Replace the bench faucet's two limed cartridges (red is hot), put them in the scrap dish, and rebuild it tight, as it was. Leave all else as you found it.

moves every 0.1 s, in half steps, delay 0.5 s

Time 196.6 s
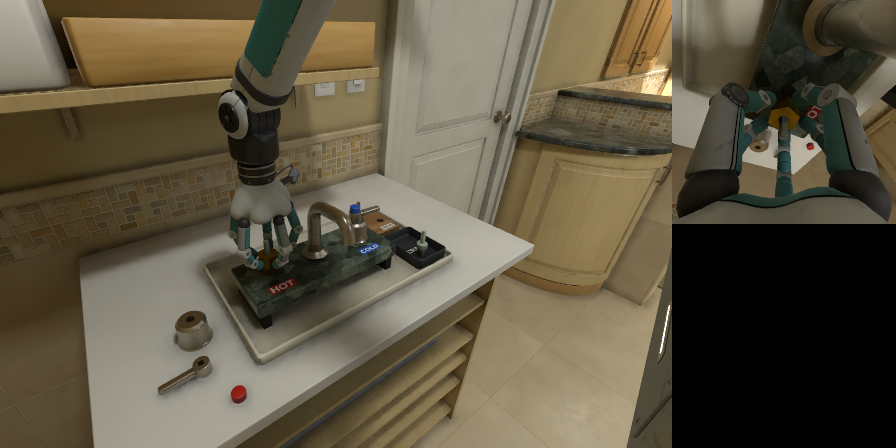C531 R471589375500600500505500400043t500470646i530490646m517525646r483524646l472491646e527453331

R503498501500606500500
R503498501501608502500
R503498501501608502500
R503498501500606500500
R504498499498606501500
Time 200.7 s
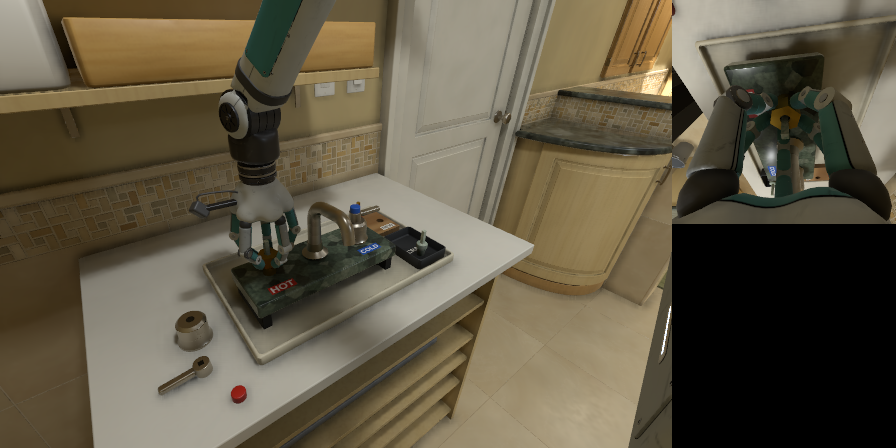C531 R471589374500600500532500595032t500476646i523493646m514520646r486520647l479491646e527453331

R503496501501390502500
R502496499501390502500
R502496499500392500500
R502496499499392498500
R502496499500390500500
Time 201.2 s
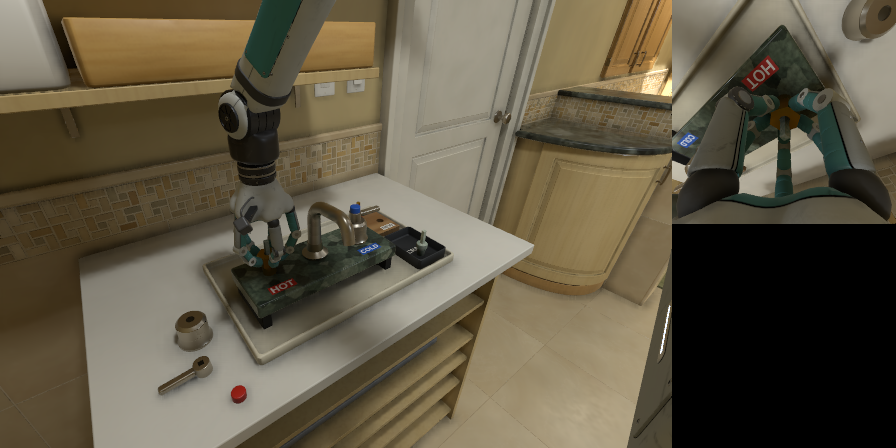C531 R471590375500600500438501578030t500477645i522493645m513519646r486519646l480490646e527454332

R503496498498390501500
R503496498500392500500i475508485r517474481l526514482
R503496498500392500500
R503496498500390500500
R504496499500390500500
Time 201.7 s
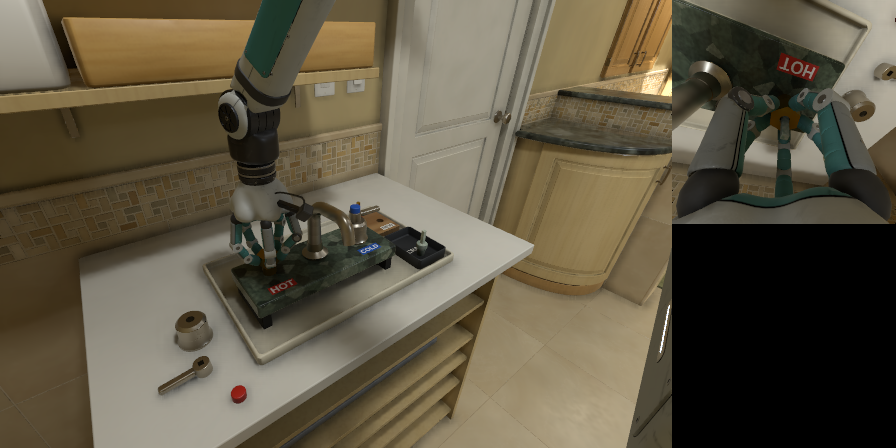C531 R471589375500600500400500490030t500477645i522493645m513519646r486519646l480490646e527453331

R504496499500392500500
R504496499499392498500
R504496499499392498500
R504496499500394500500
R504496499500416500500
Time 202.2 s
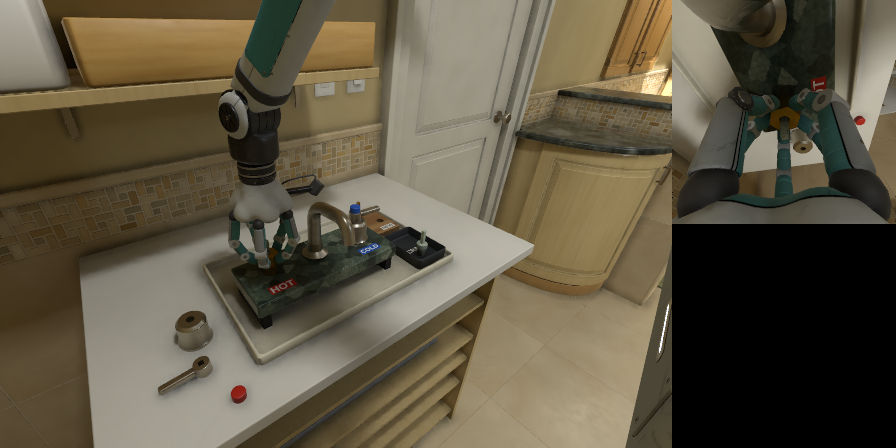C531 R470589375500600500455500411030t500477645i521493645m513519646r486519646l479490646e527453331

R504496499500442500500l526515482
R504496499500470500500
hold
hold
Rt500515492i481506489m487482488r513479486l520511487
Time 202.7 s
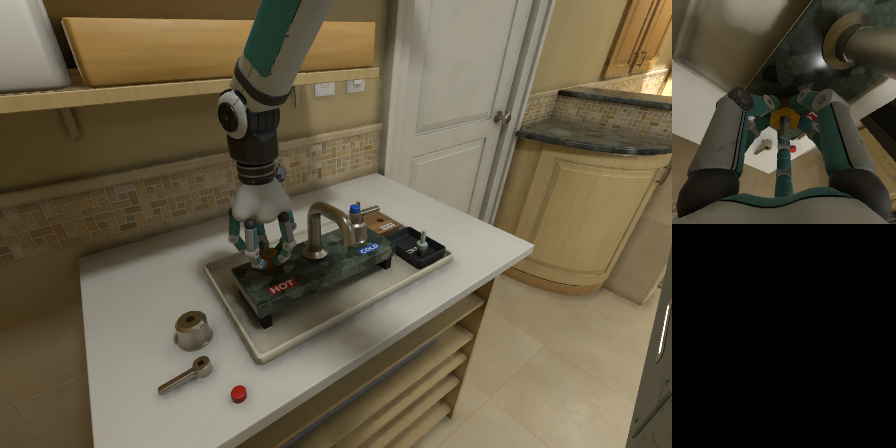C531 R470589375500600500548500412030t500478645i521494645m513519646r486519646l479490646e527453331

R504496499500502500500t500505498i493502497m495493497r505492497l507504497
R504496499500504500500t500499500i501500500m500501500r500500501l500500501
R504496499500508500500r500501500l499500500
R504498499500526500500t500500499m500501499r500500499
R504498499500550500500t500500499i500500499r500500499l500500499
R503498501500576500500t500498500i503499500m501502500r498501499l498500499
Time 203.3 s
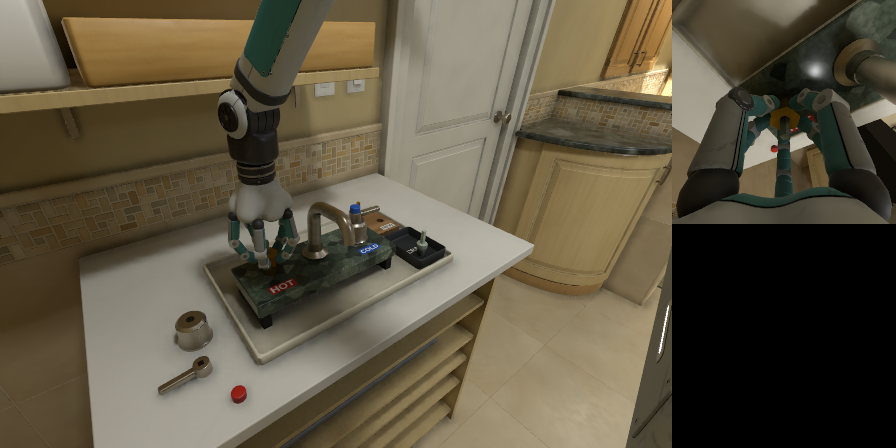C531 R470589374500600500564500423030t500477645i522493645m513519646r486519646l479490646e527453331

R503498501500596500500t500494500i506498500m503505500r496504499l494499499
R503498501500606500500t500494501i507498501m504505501r496504500l494500500
R503498501500606500500t500496501i504499501r498503500
R503498501500606500500m502501501
R503498501500608500500l499501500
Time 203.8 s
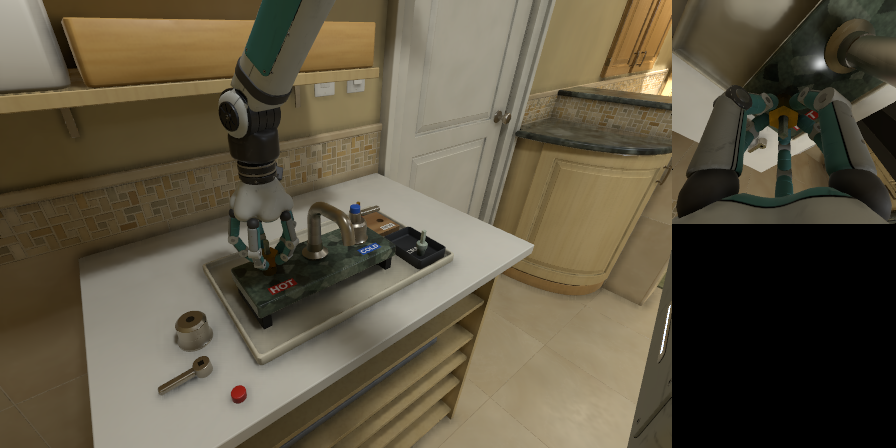C531 R471589374500600500541500409035t500475646i523493645m514521646r485522647l477490647e528453331

R502498499500608500500
R502498499500606500500
R503498501500606500500
R503498501500606500500
R504496499500606500500
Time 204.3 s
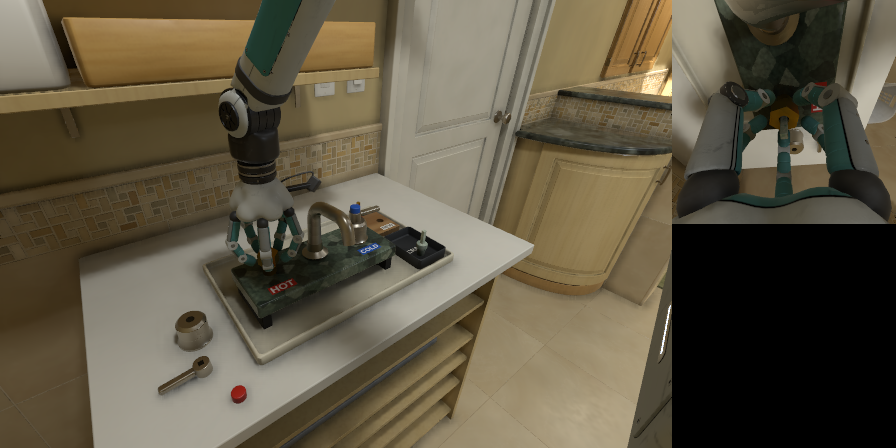C531 R471589375500600500449500414046t500469647i530491646m518526647r482525646l471490646e528453331

R504496499500606500500
R503498501500608500500
R503498501500608500500
R503498501500606500500
R502498499500606500500
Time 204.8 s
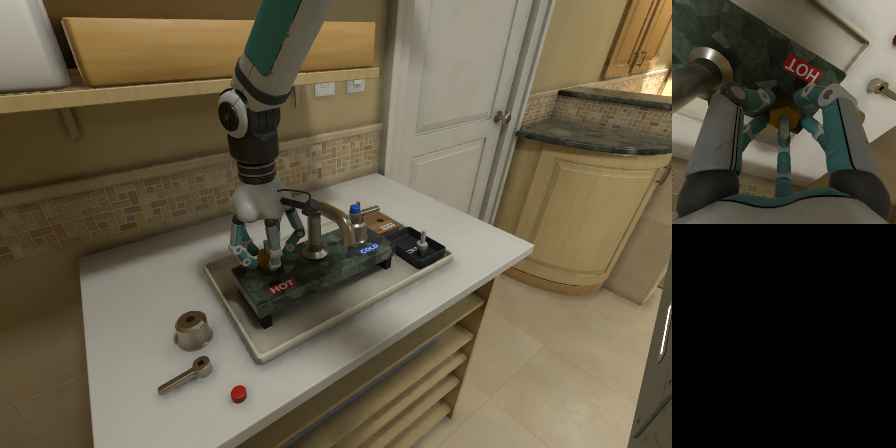C531 R471589375500600500400500495046t500469647i530491647m518525647r482525646l471490646e527453331

R502498499500606500500
R503498501501608502500
R503496501501608502500
R504496499500606500500
R504498499500606500500
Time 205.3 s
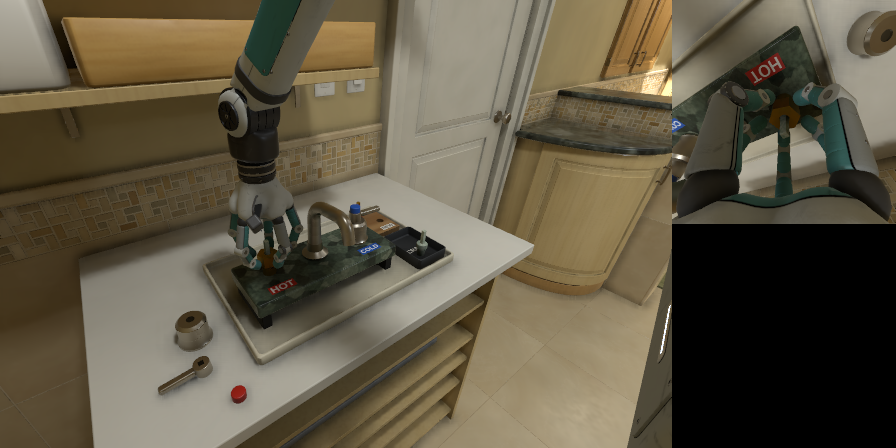C531 R471589375500600500440500580046t500469647i530491647m518525647r482525646l471491646e528453331

R503498501500606500500
R503498501500606500500
R503498501500608500500
R503498498500606500500
R502498499500586500500
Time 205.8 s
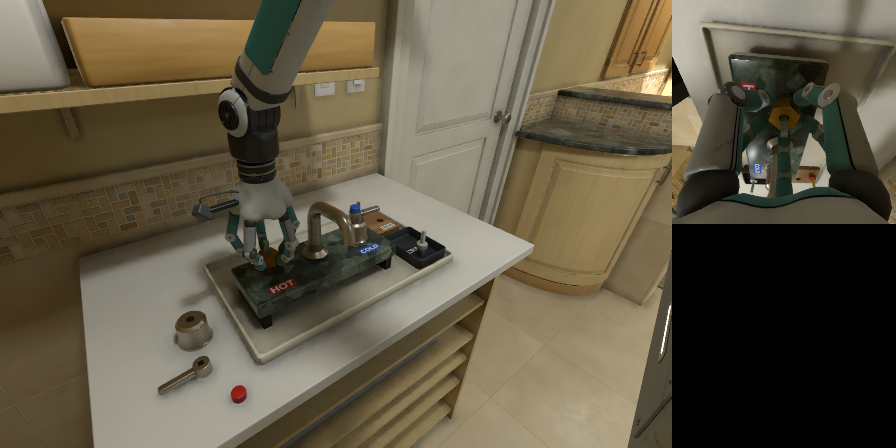C531 R471589374500600500533500594046t500469647i530491647m518525647r482525646l471491646e528453331

R503498501501562502500
R503498501501536502500
R503496501500514500500
hold
hold
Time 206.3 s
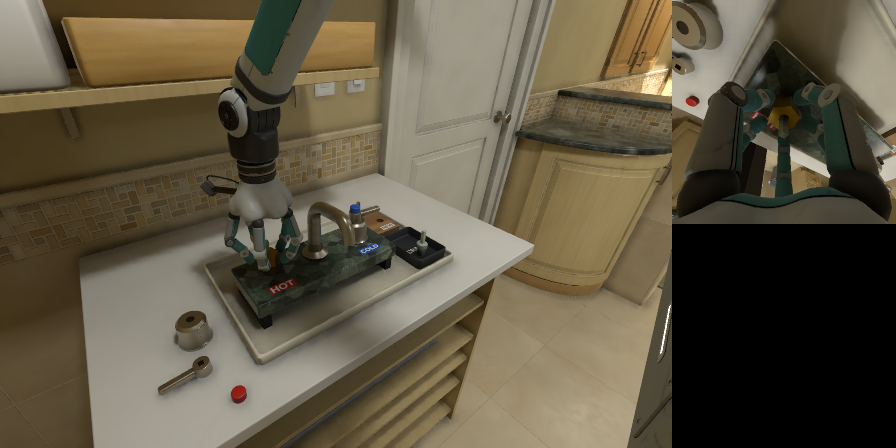C531 R471589374500600500596500527046t500469647i530491647m518525647r482525646l471491646e528453331

R504500499500498500500t500501500i499500500m499499500
Rt500505500i496501500m497496500r502497500l504501500
R504498499500498500500t500505500i495501500m496495500r503496500
R502496499500496500500t500505500i495501500m496495500l504501500
R502498499500488500500t500505500i495501500m496495499r503496500l504501500
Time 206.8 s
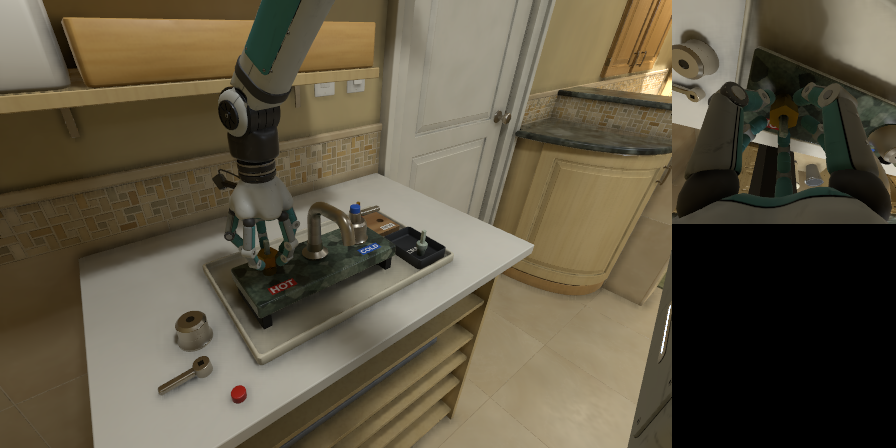C531 R471589375500600500600500505046t500469647i530491647m518525647r482525646l471491646e528453331

R503498501500478500500t500505500i495502500m496495499r503496500l504502500
R503498501500456500500t500501500i495502500m499499500r503496500l504502500
R504498499500434500500t500502499i499501499m500498499r501499499l501501499
R504498499500412500500t500510495i489503494m493489494r507490494l512504494
R504498499498398501500t500518491i479507487m486480487r513482488l522507488
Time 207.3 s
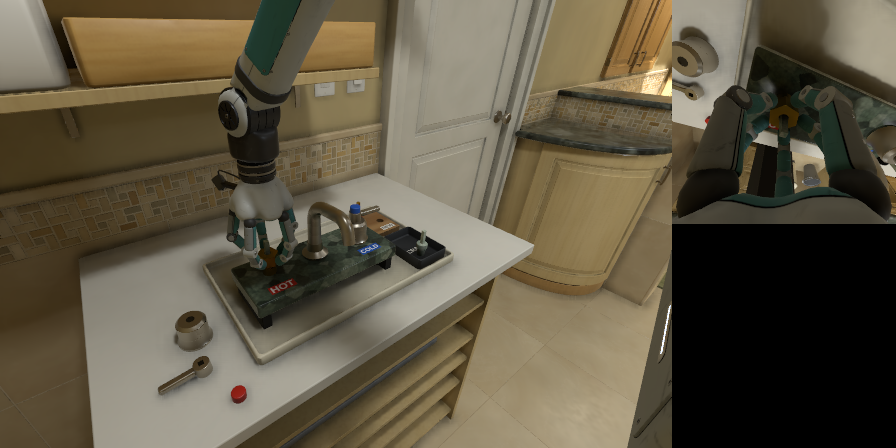C531 R471589374500600500600500508036t500474647i525492647m515520647r484522646l474491646e528453331

R503498501498392501500t500523487i471509481m482475481r517476482l529510482
R504498499500392500500i473509482
R504496499500392500500i473508483
R504496499500390500500
R504496499500390500500l527510483
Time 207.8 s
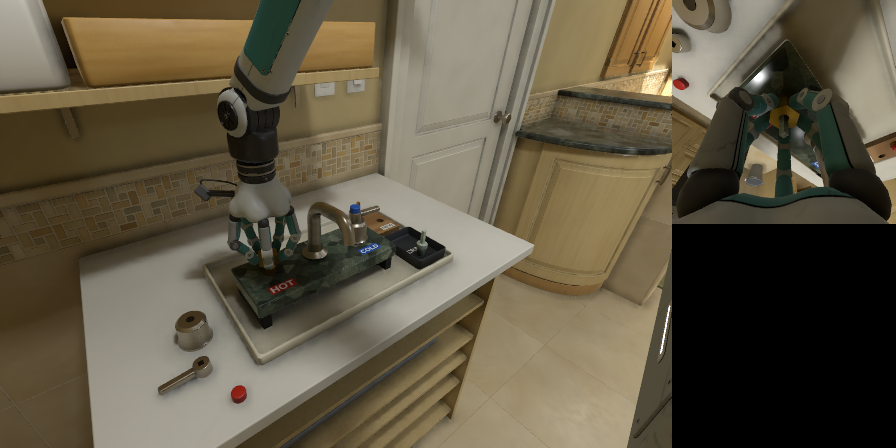C531 R471589374501600500580500560031t500476647i522493646m513519647r486519646l476492646e528453331

R504496499500392500500
R504496499498392501500
R504496499498390501500
R504496499500390500500
R504496499500392500500
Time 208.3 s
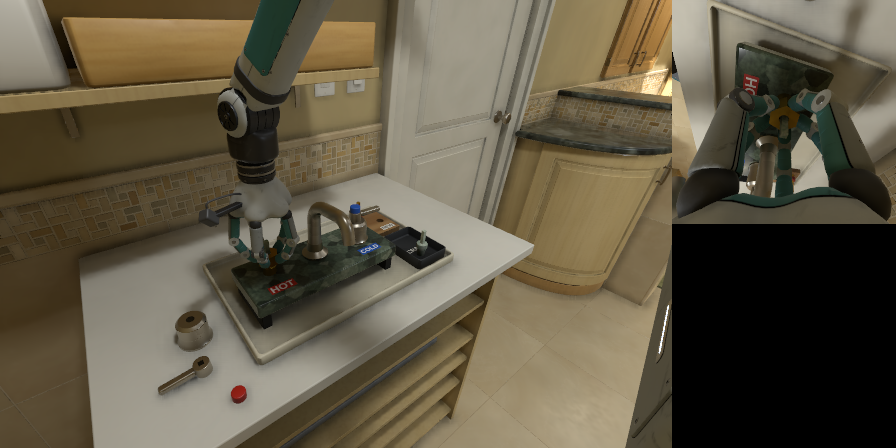C531 R470589374500600500493500600029t500477646i521493646m513518646r487519646l477492646e528453331

R504496499500392500500r515476483l527511483
R503496501500392500500
R503496501500390500500
R503496501500390500500
R503494501500390500500
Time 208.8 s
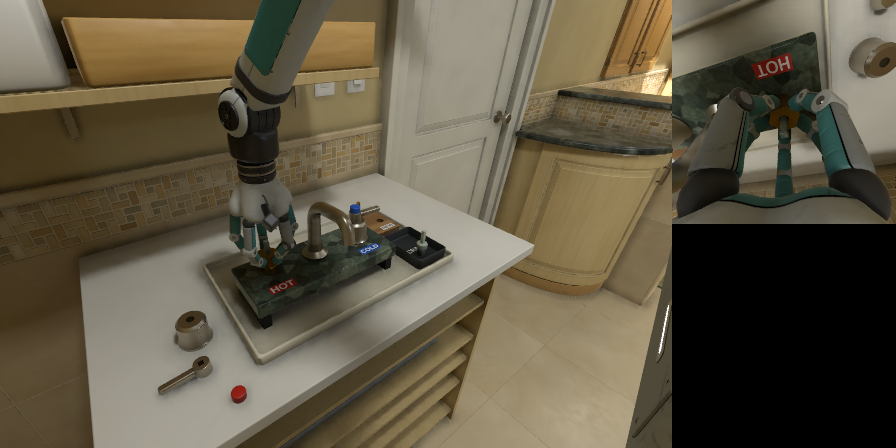C531 R470589374500600500412500548029t500477646i521493646m513518646r487519646l477492646e528453331

R503494501500392500500
R503494501500392500500
R503494501500390500500
R503492501500390500500i474507483m483476481r514475482
R504492499500392500500
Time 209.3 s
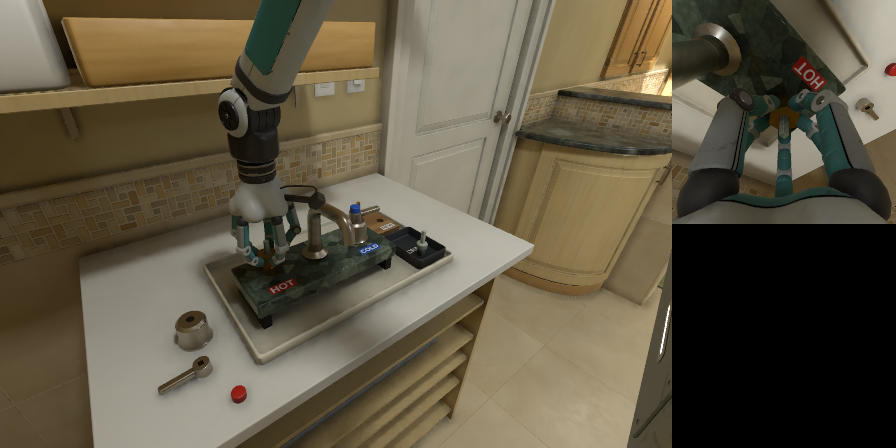C531 R471589374500600500412500452029t500477646i521493646m513518646r487519646l477492646e528453331

R504492499500392500500
R503492501500394500500
R503492501500416500500l527512482
R504490499500442500500
R504496499500470500500
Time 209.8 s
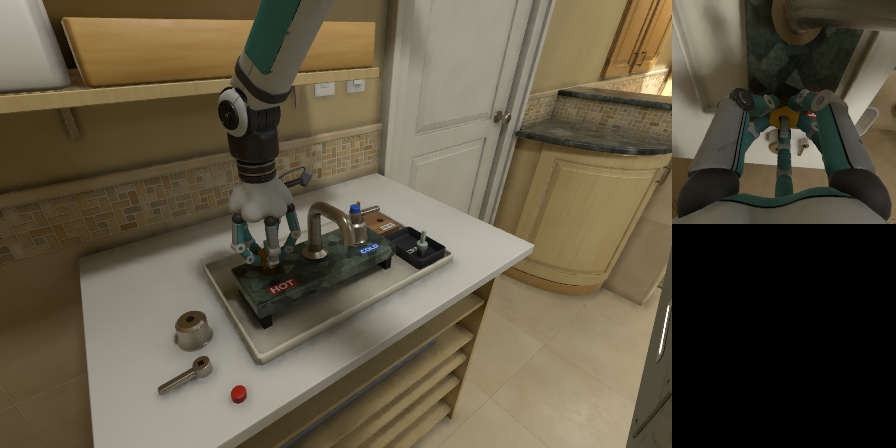C531 R471589374500600500493500400029t500477646i521493646m512518646r487519646l477492646e528453331

hold
hold
hold
R503480498t500519490i477506486m485479484r512477485l524511485
R503460498t500515492i481504490m487482488r509481489l520510488
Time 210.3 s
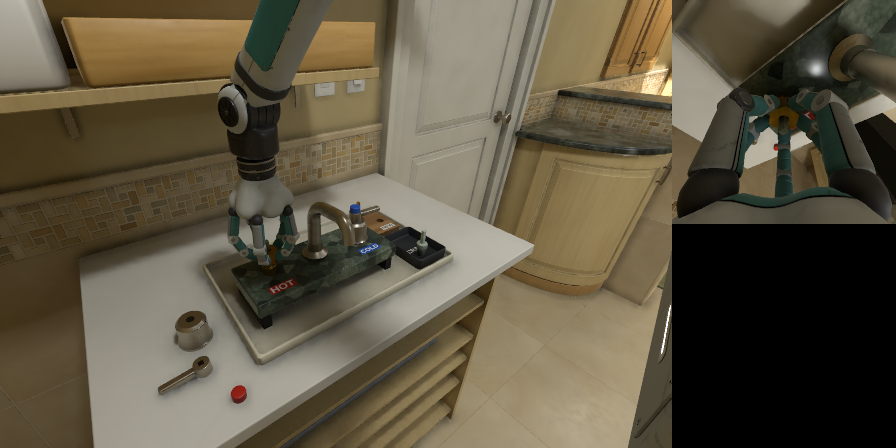C531 R471587375500600500562500422029t500477646i521493646m512518646r487519646l477492646e528452331

R502436499t500513493i484503492m489485490r507484491l517509490
R499424491500506500500t500511495i487502494m491487492r506486493l515508492
R489428466500516500500t500510496i489502495m492489493r505487494l513508493
R481448436500526500500t500509496i490502496m493490494r504488495l512507494
R474478414500536500500i491502496m493491495r504489495l511507494
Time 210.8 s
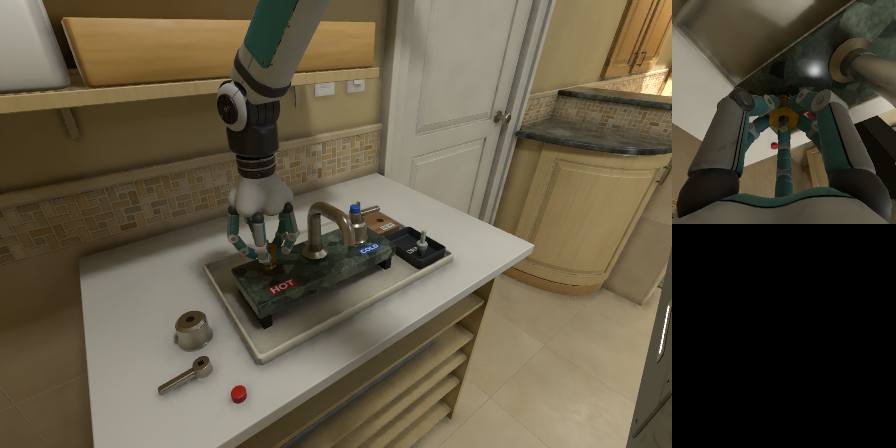C531 R471585374500600500563500423029t500477646i521493646m512518646r486519646l477492646e528451331

R470504405500544500500t500509496i492501496m494491495r503489495
R470526405498552501500t500508496m494492495r503490495l510506495
R472540408498558501500
R475550413500560500500i493501497
R476556415500562500500t500508497m495492496r503490496
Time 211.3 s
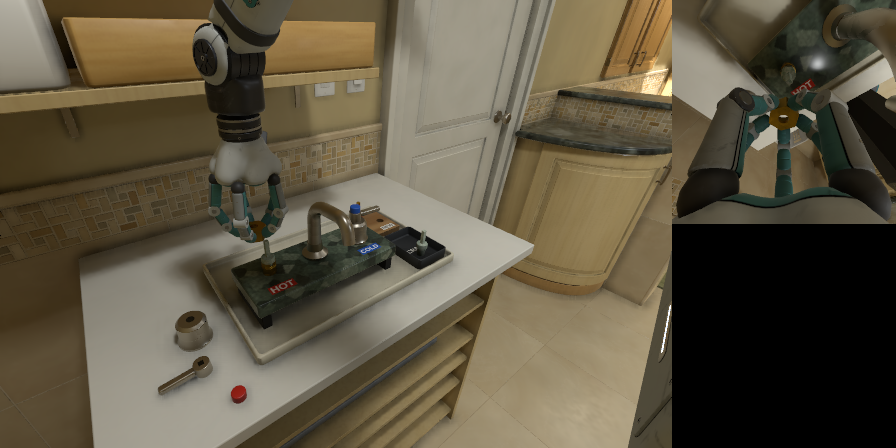C531 R467570365500600500552500414030t500476647i521493646m513518646r486519646l476492646e532441323

R478560416498562501500
R477562419498560501500
R478564421500558500500m495493496
R480566424500554500500
R482566433499546503500
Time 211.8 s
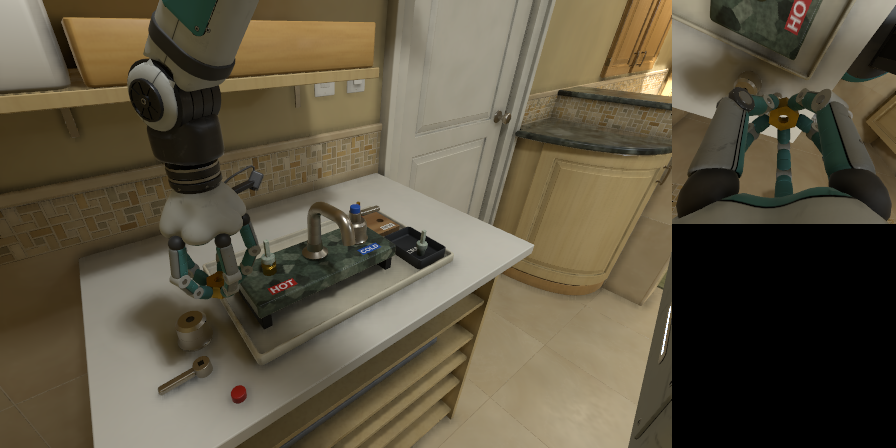C531 R459580341501600501504501400031t500476647i521493646m513518646r486519646l476492646e525442313

R485566442499538503500
R491560458500526500500
R494552473500518500500
R499538488
R502524496499504503500
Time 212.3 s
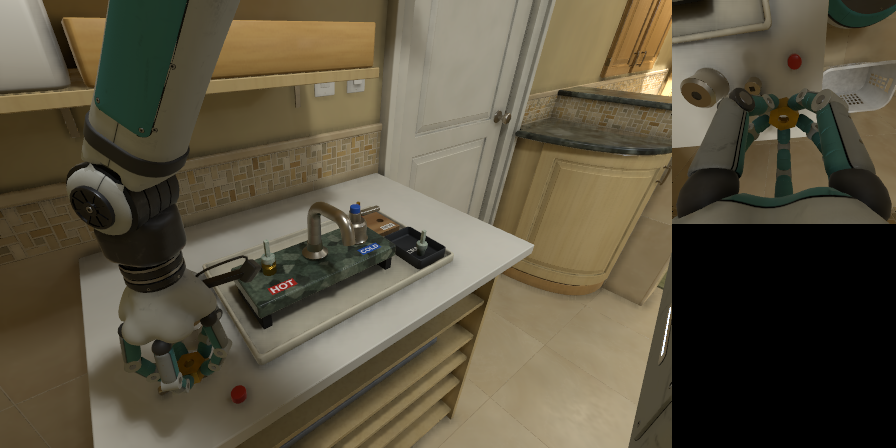C531 R453597319501600500453501412031t500476647i521493646m513519646r486519646l476492646e515453305

R503510501
hold
hold
R503500501t500504498i497500499m497496498r501495498l505503498
R503498501499498498500t500499500i499500500m500499500r500499500l501500500
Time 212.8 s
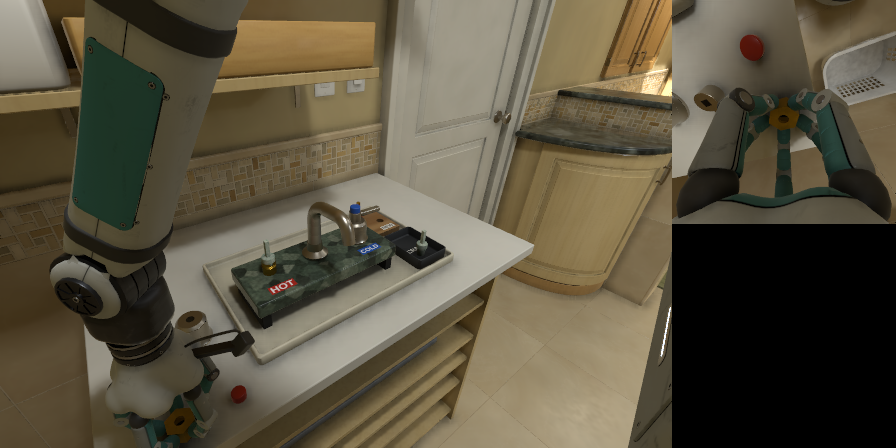C531 R450612311501600500438501422031t500476647i521493646m513519646r486519646l476492646e508464300

Ri501500500m500501500r500501500l499500500
R504498499500498500500m501501500r499501500
Rt500499500i501500500l499500500
R504496499i501499500m501501500r499501500l499500500
R503482501t500494500i505498500m503504500r497504500l495499500
R503464505500504500500t500493500i507498500m504506500r496506500l493498500
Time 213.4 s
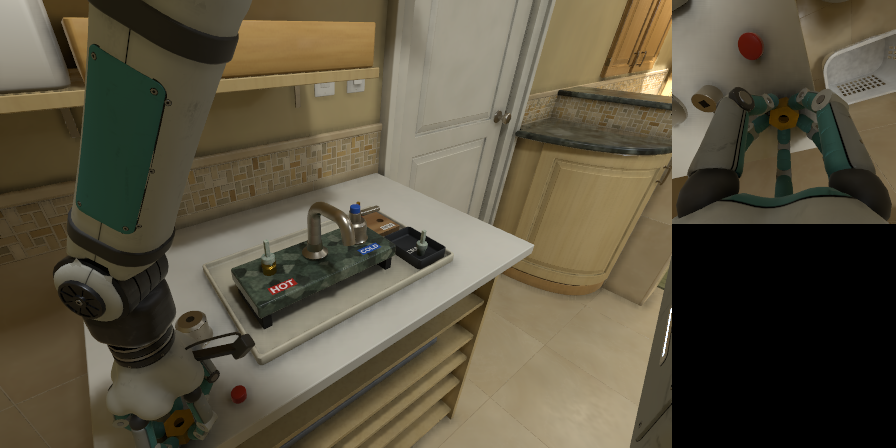C531 R450612311500600500438500422032t500475647i522492647m513519647r485520647l475491647e507465300

R509438518500514500500m504505500r496504500l494498500
R517422537500524500500t500498499r498502500l498499500
R523418557500532500500l501500500
R531428571500538500500
R533436579500542500500
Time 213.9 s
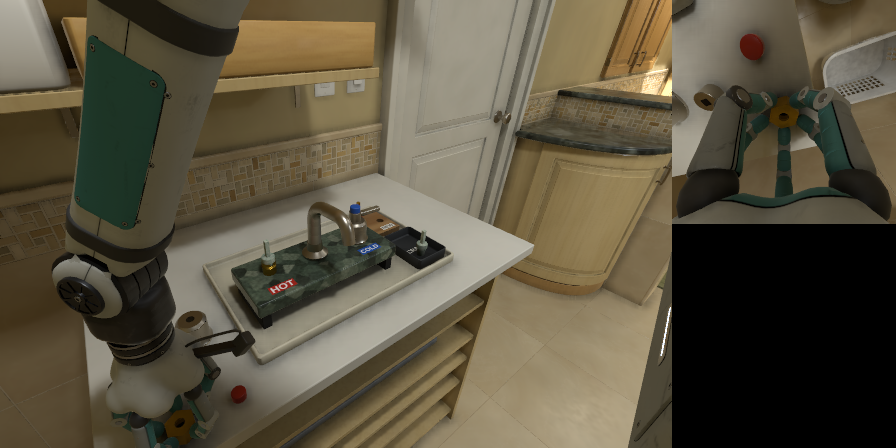C531 R450610311500600500438500421039t500472647i525491646m515522647r484523647l472491647e508464300

R534440583500548500500
R534442586500552500500
R535444585499552498500
R535448588500552500500
R532454591502554499500
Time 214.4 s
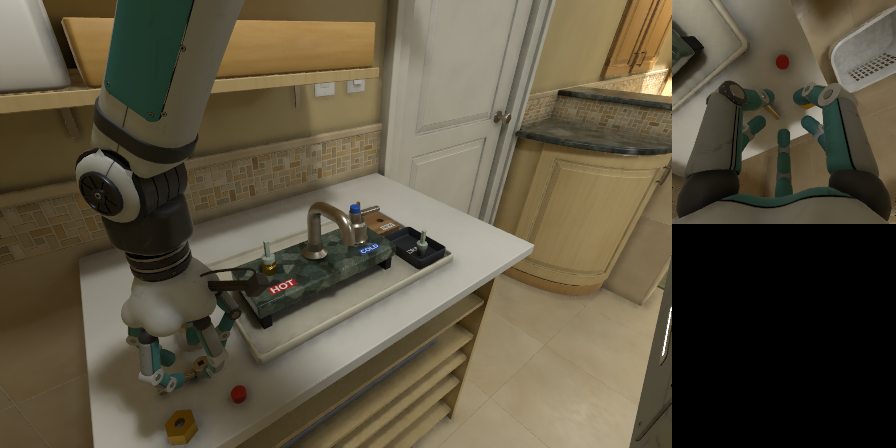C531 R456591324500600500419500441048t500468646i530490647m519526647r481526647l469490647e516450305

R530462595502552499500
R527472598500548500500
R525494594500542500500
R524520585500536500500
R518544560502528499500
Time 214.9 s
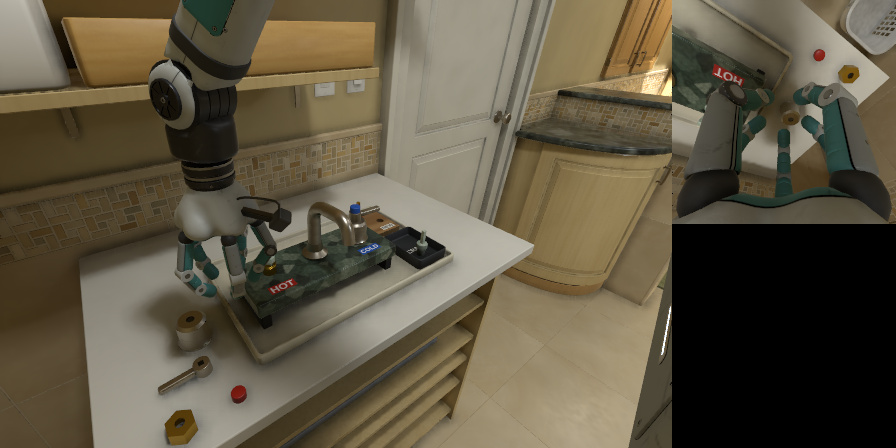C531 R464577347500600500401499484048t500468646i530490647m519526647r481526647l469490647e527441315

R511556534502522499500
R506550513501512502500
R503532505501506502500
R504514499
hold
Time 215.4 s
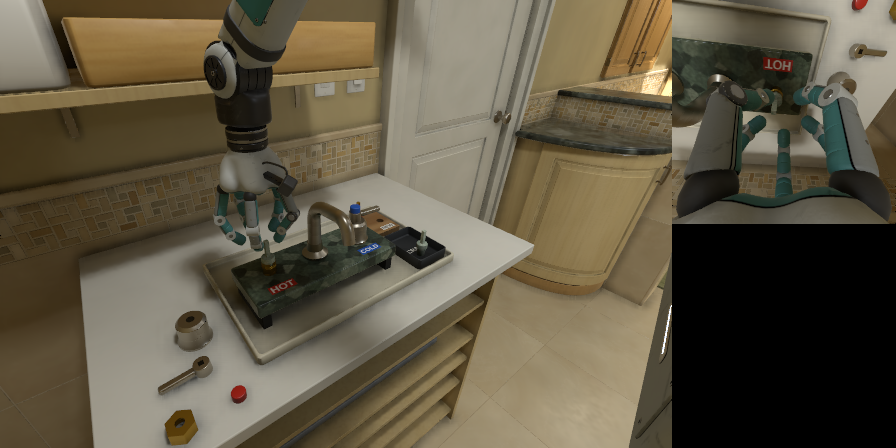C531 R470576372500600499403500524048t500468646i530490647m519526647r481526647l469490647e531444326

hold
hold
hold
R502504499t500503500i497501500m498497500r502497500l503501500
R502512499t500504500i495502500m497496500r503496500l505502500
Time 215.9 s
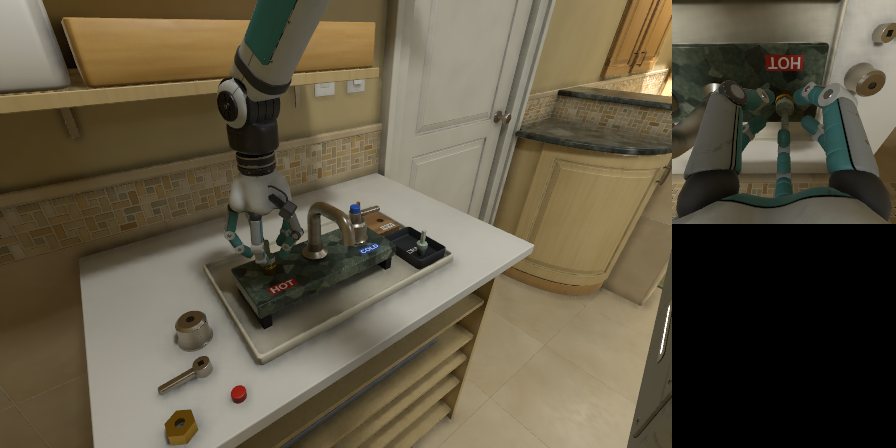C531 R471586375500600500405500532048t500468646i530490647m519526647r481526647l469490647e529451331

R503516501t500504500m497496500r503496500
R503516501t500504500i495502500m497495500r503496500l505502500
R503512501t500504500i495501500m497495500r503496500l505502500
R503506501t500504500i495501500m497495500r503496500l505502500
Rt500504501i495501500m497495500r503496500l505502500
Rt500504501i495502500m496495500r503496500l505502500
Rt500505500i495502500m496495500r503496500l505502500
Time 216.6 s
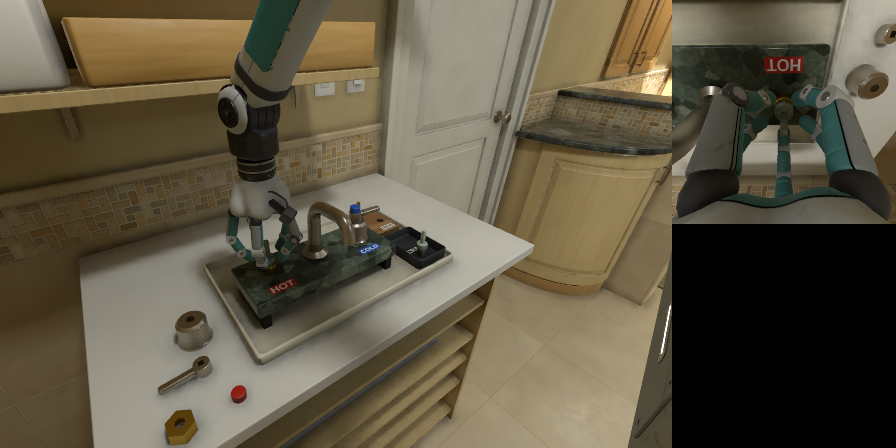C531 R471588374500600500405500532040t500472646i526492647m516523647r483523647l473491647e528453331

Rt500506500i495502500m496495500r503496500l506502500
Rt500506500i497501500m499499499r503496500l506502500
Ri499500499r501499499l501500499
Rt500511493i482506489m488484488r511486490l517505489
Rt500521485i469510477m479471476r519474478l530509477
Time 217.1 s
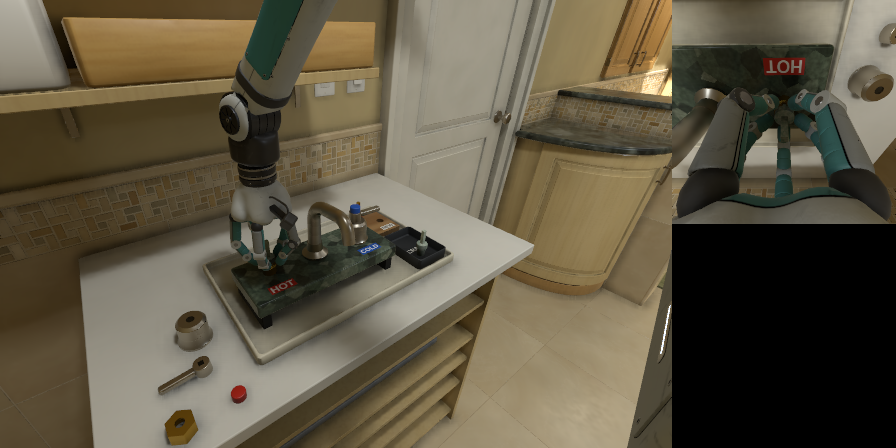C531 R471590374500600500405500532027t500477647i520493647m512516647r487518647l480494647e527454332

Rt500521485i469510477m479471475r519474477l530509477
Rm480473476r518475478l529510478
Rt500520487i471511479m480474478r518476479l529510479
hold
Rm479474477
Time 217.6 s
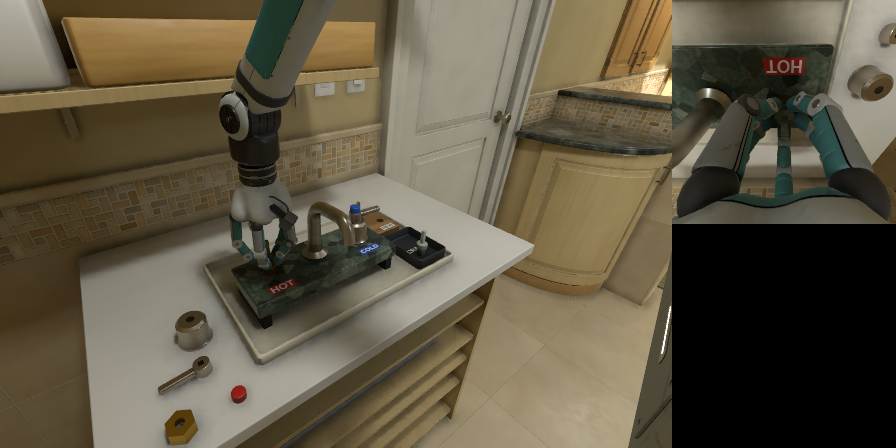C531 R471590374500600500405500532021t500483648i517494647m511515647r489515647l483495647e527454332

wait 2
R503482501
R503468501
R505442504t500521486i469511477m479472475r520475477l530511477
R510414508t500524483i466512472m477469471r522472473l533513473
R522400522500498500500t500526480i463513468m475467466r524470468l536514468
R536408536t500527480i462514466m474466464r525469466l538514467
R549420549499498498500l537513467
R560426556500496500500
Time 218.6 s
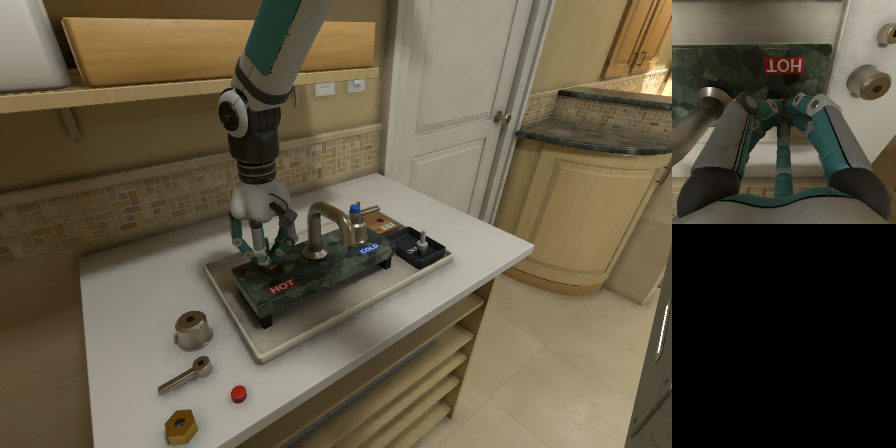C531 R471588375500600500405500532018t500483646i516494646m511514647r489514646l484495646e528452331

R571438559500496500500
R582452561500496500500
R593478556499496498500
R599502551499494498500
R601522546t500524483i465514470m475468468r523470469l535512471
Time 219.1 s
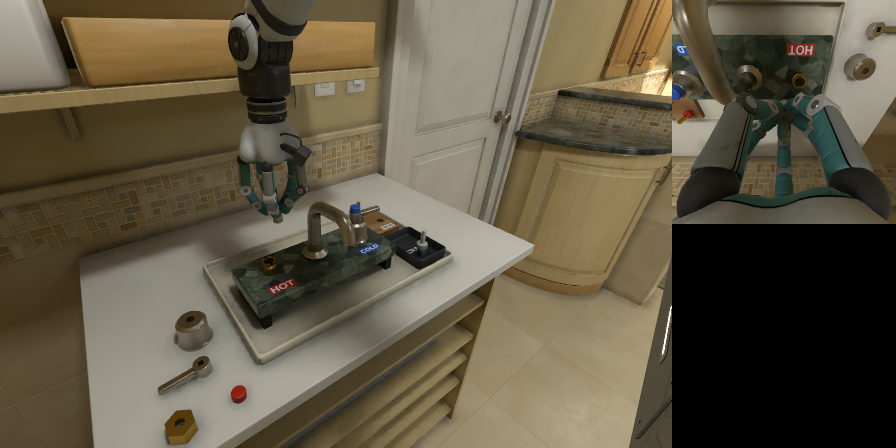C531 R477565382500600500405500531018t500484645i516495646m511514647r490514646l485496646e538440329

R600534541502496499500t500522485i468513474m477471472r522472473l532511475
R599540537502494499500t500520487i470512477m478472475r520474476l529511478
R598542535500494500500m477472474
R597544536500496500500t500523485i466513473m475469470r523472472l532512474
R595546537502496499500t500522486i467513474m476470471r522473473l532512475
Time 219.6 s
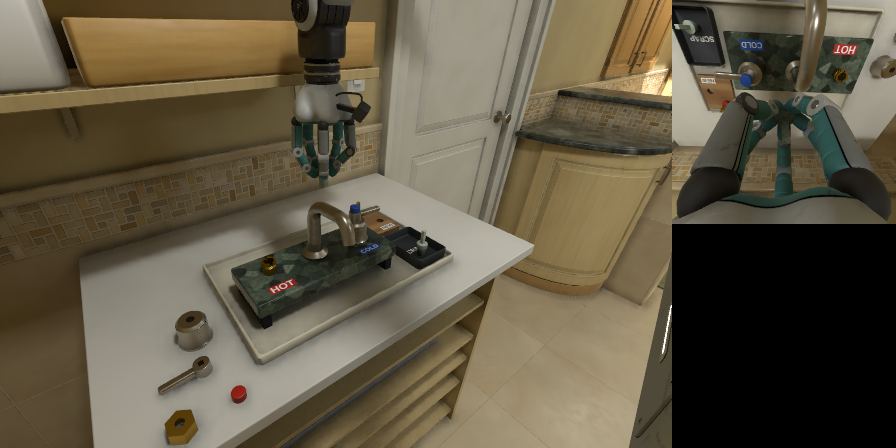C531 R499557397500600499404500527018t500484645i516495646m511514647r490514646l485495646e550434333

R588556535502496499500t500523485i467513473m476469470r523472472l533512474
R579568531500496500500t500520487i470512477m477472474r521475476l529511478
R562580524t500523485i467513473m475469470r523472472l532512474
R546584518502498499500t500525482i464514468m474467465r525469467l535513470
R527578508502498499500t500526481i462514466m473465463r525468465l537513468
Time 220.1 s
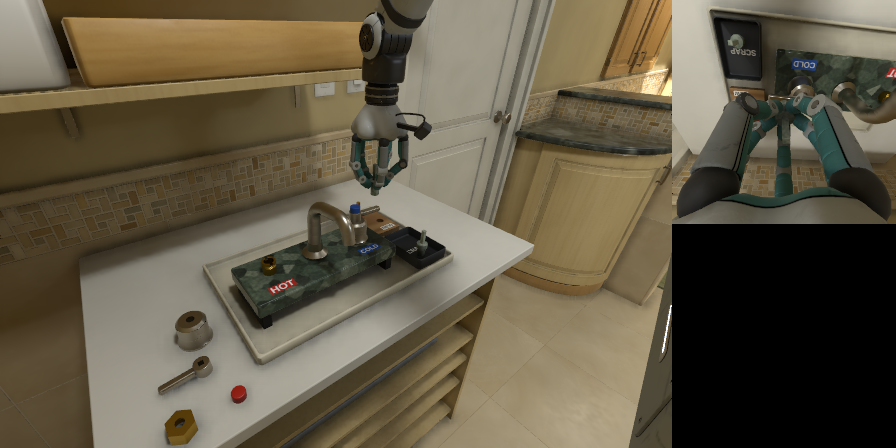C531 R525567408500600499403500523018t500484645i516495646m511514647r490514646l484495646e559436341

R512564504
R504544499
R503528498t500524483i465514469m475468467r524470468l534513471
R501512497t500519488i471512478m478473476r521476477l528511480
Rt500518489i472512479l527511481
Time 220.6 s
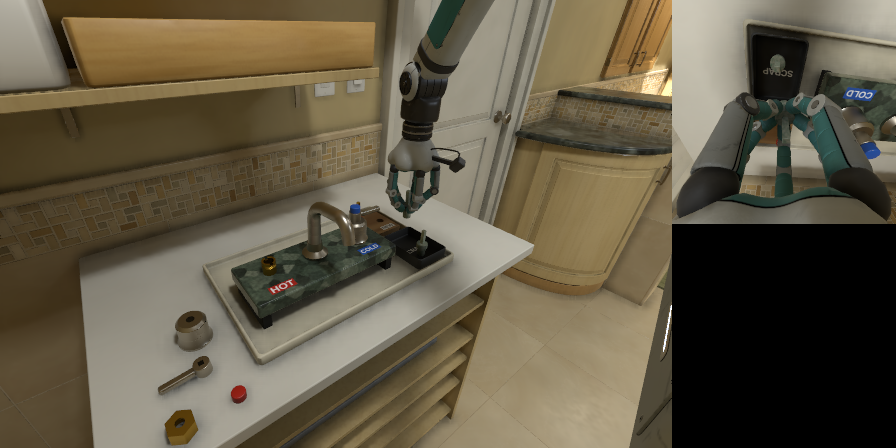C531 R543587416500600499402500520018t500484645i516495646m511514647r490514646l484496646e565446353

Rl527511480
Rm478473475
hold
hold
hold
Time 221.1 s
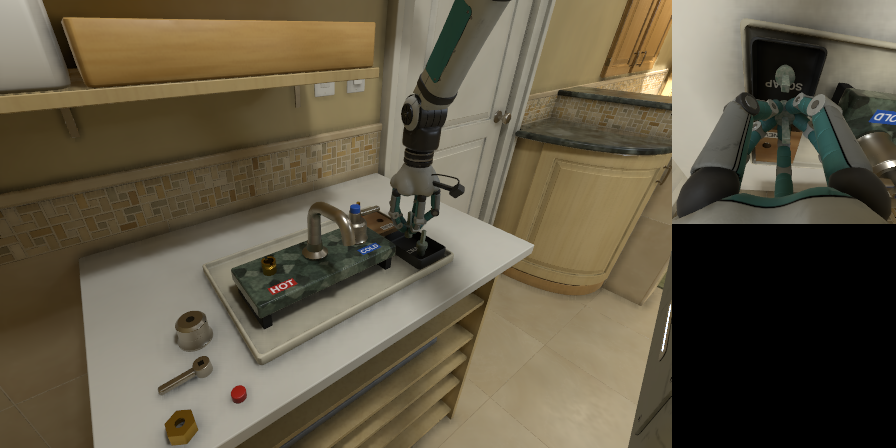C531 R545598416500600500402500519018t500484645i516495646m511514647r490514646l484496646e564454358

hold
R499498498
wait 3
R502504499t501513492i478511484m481479482r517481483l521508486
R503508498t501510495i482509489m484483487r515485488l516506491
R503516498501498502500t501507496i486508491m486486489r513488490l513505493
R502520496t500505498i488506493m488488491r511490492l510504495
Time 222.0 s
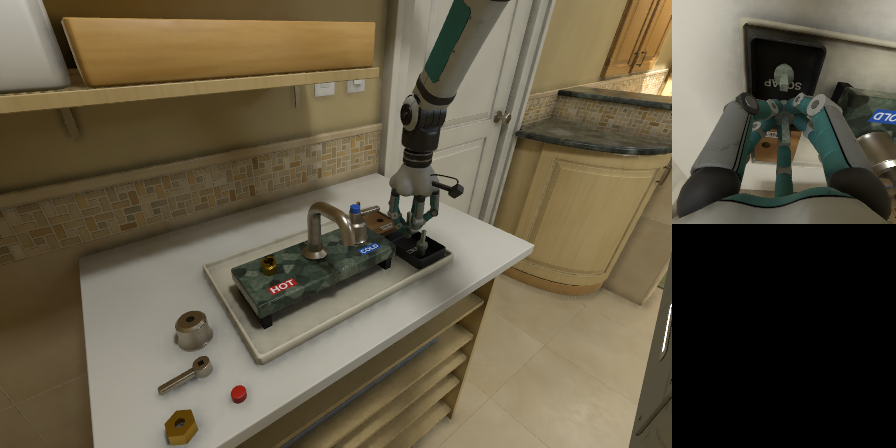C531 R544598416500600500402500519018t500484645i516495646m511514647r490514646l484496646e564454358

R502524496t500504498i490506494m490489493r510491493l508504496
R502522499t500503499i491505495m491490494r509492494l507504497
R502516499t500503499i492505496r508493495l506504497
R501512497t500502499i493504496m492491495r507494495
Rm493492495l505504497
hold
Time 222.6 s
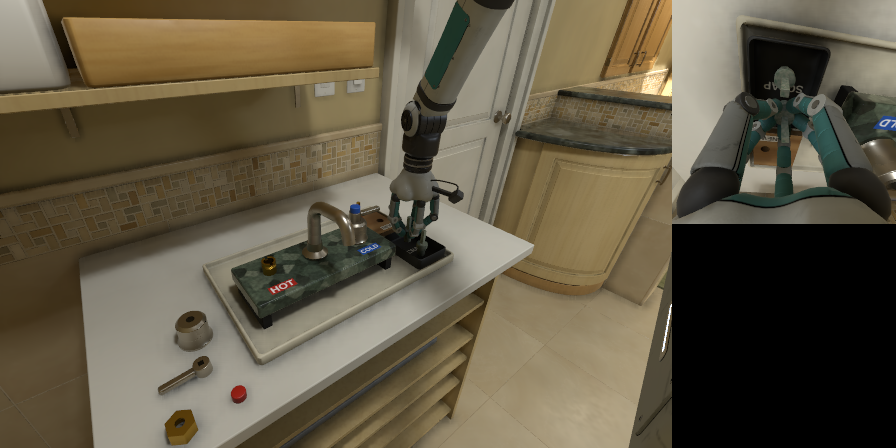C531 R545602416500600500402500518020t500483646i517495647m510515647r489515647l483495647e564456359

Ri492504496m492491494l506504496
Rt500504498r508493495l507505496
Rt500503499i494504497m494493496r506495497l506504498
R502500499t500501500i498501499m498498499r502498499l502501500
R502498499500498500500t500499500i501500500m500501500r500501500l499500500
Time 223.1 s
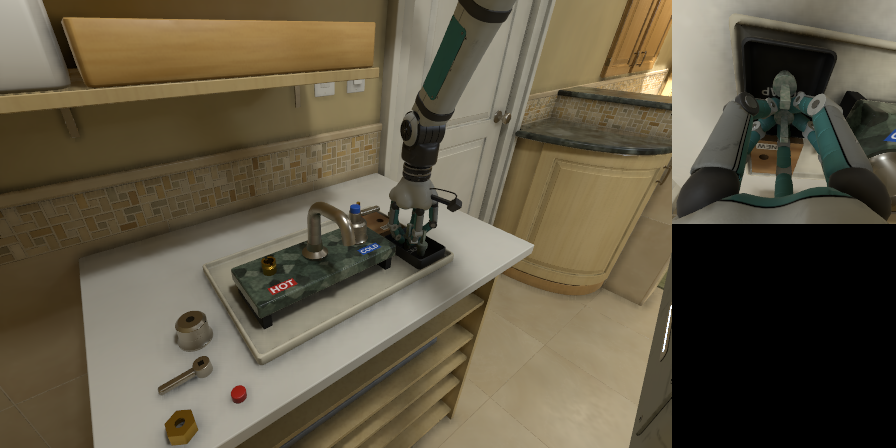C531 R545606416500600500402500518020t500482647i517495647m510515648r489515647l483495647e563459361

Rm500501500r500501500
Rt500499500i501500500m500501500
Rt500499500m501501500r500501500l499500500
R501494497t500497500i503499500m502502500r498503500l497499500
R501480497t500493500i507498500m505506499r496506500l493498500
R502460499501502502500t500491500i509497500m506508499r495508500l491497500
R505432504508504504500t500489500i511497500m507509499r494509500l490496500
R502410513514504510500t500491500i509497500m506507500r494508500l491497500
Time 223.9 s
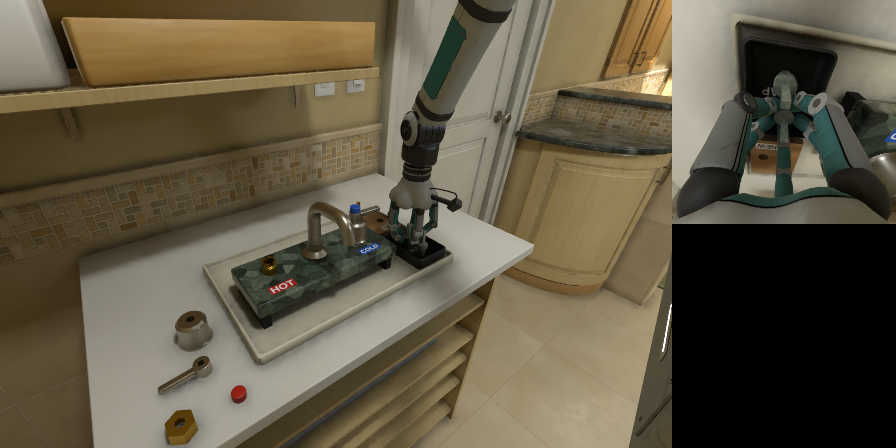C531 R545606416500600500402500517024t500481647i518494647m511517648r488516647l481494647e563459361

R483412536518506512500m504505500r496505500
R461430557516508513500
R440456572517510515500
R429480577518510517500
R422502574521508517500
